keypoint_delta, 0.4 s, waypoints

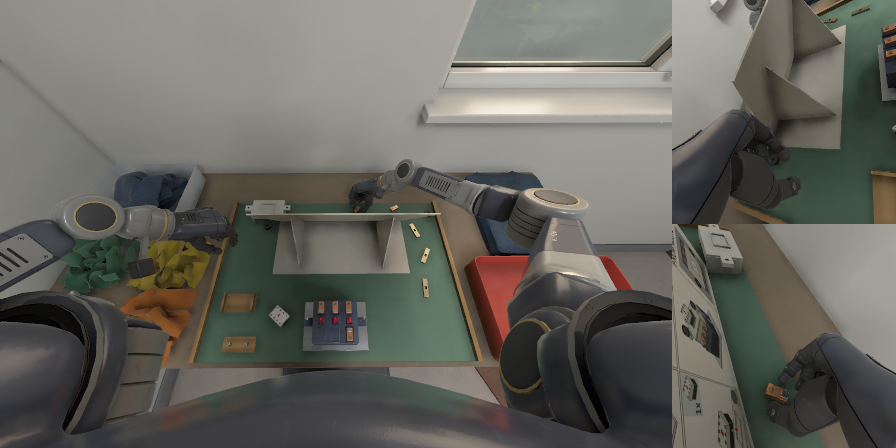R 76 645 468, -18 97 -19, -74 0 68, 13, tips 15 27 124, 15 66 126, 6 44 74, -10 40 66, -22 40 59. L -266 486 237, 0 100 0, -82 0 -57, 9, tips 15 -29 125, 15 -64 126, 6 -43 74, -10 -41 66, -21 -39 60. Base. Head 0 58. Camera 1473, 0 85 53, 100 0 0

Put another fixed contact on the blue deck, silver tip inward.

R500503499492499508507499494t500507500i501491500m500500500r500500500l500500500 L500500500504500502496500497t500500500i500500500m500500500r500500500l500500500 B500500500
